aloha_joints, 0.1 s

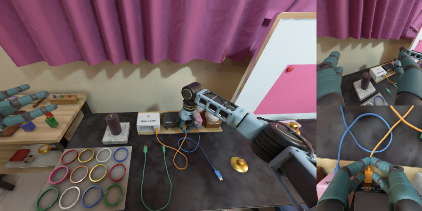R joints 72 21 -73 67 74 -97 -59, 546 -125 46, -10 -1 -100, -20 98 1, 0, tips 19 -2 130, 19 7 132, -19 12 130, -19 -15 129. L joints -15 32 64 142 -80 69 -99, 385 340 359, 88 -48 -7, -46 -87 16, 112, tips 19 66 131, 19 -66 131, -19 -66 131, -19 66 131. Torso joints 548. Base. Camera 137 4 557, 75 3 -66, 4 -100 0
[-0.263, 0.556, 1.114, 2.480, -1.394, 1.198, -1.724, 1.00, 0.019, 0.066, 0.131, 0.019, -0.066, 0.131, -0.019, -0.066, 0.131, -0.019, 0.066, 0.131, 1.257, 0.371, -1.278, 1.169, 1.289, -1.689, -1.022, 0.00, 0.019, -0.002, 0.130, 0.019, 0.007, 0.132, -0.019, 0.012, 0.130, -0.019, -0.015, 0.129, 0.548, 0.000, 0.000, 0.000]

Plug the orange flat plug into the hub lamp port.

[-0.263, 0.557, 1.113, 2.480, -1.394, 1.198, -1.724, 1.00, 0.019, 0.066, 0.131, 0.019, -0.066, 0.131, -0.019, -0.066, 0.131, -0.019, 0.066, 0.131, 1.256, 0.370, -1.279, 1.168, 1.290, -1.689, -1.025, 0.11, 0.019, -0.019, 0.131, 0.019, 0.019, 0.131, -0.019, 0.019, 0.131, -0.019, -0.019, 0.130, 0.548, 0.000, 0.000, 0.000]
